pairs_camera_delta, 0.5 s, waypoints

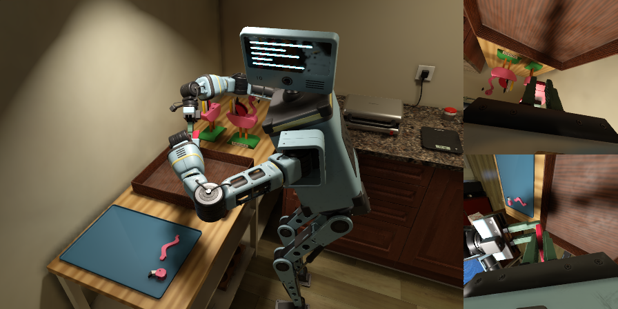R -181 -79 1425, 2 100 -9, 3 9 100, 10. L -181 -29 1411, 5 9 99, -100 0 5, 18. Base. Camera 1010, -3 -83 -56

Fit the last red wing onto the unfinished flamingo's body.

R: position x=+0 y=+0 z=+0 rotation rx=+0.1 ry=+0.0 rz=+0.0 grip=-10 | L: position x=+0 y=+0 z=+0 rotation rx=-0.1 ry=+0.2 rz=-0.4 grip=+21 | base forward=+0 left=+0 turn_left=+0.0
